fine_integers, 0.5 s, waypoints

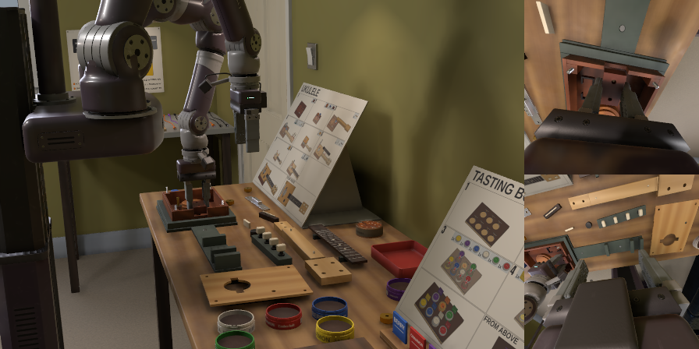R 348 38 256, 0 0 -100, 0 -100 0, 94. L 268 280 50, 0 0 -100, -100 0 0, 34. Base. Camera -4 -1408 549, 25 94 -24, 96 -27 -3
34829,3796,25582,31398,0,-17,9400,26844,27958,4966,22196,-22231,-11,3354,0,0,0

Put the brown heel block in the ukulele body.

34838,3811,25580,31405,0,-6,9400,26904,27920,2831,22185,-22220,-11,2954,3,7,2
